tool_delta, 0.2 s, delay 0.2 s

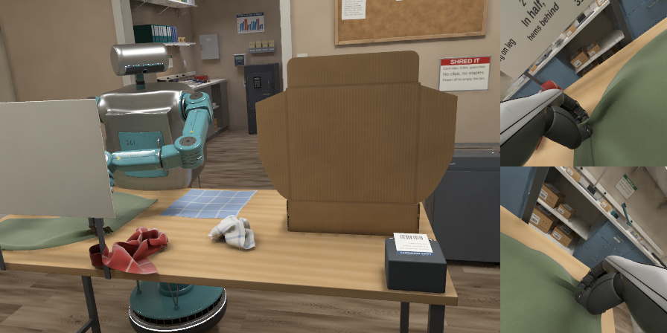R -895 521 1219, 0 100 -2, -44 -2 -90, 0, tips 16 45 121, 20 59 124, 4 59 123. L -512 521 1231, 0 100 -2, -7 2 100, 2, tips 16 -43 121, 22 -60 124, 4 -60 123. Base. Camera 536, -2 27 96, 100 7 0

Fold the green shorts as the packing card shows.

R500497503501500500500t504525486i500479491m501492497 L500504502499500500499t503473486i498521491m501510497 B500500500
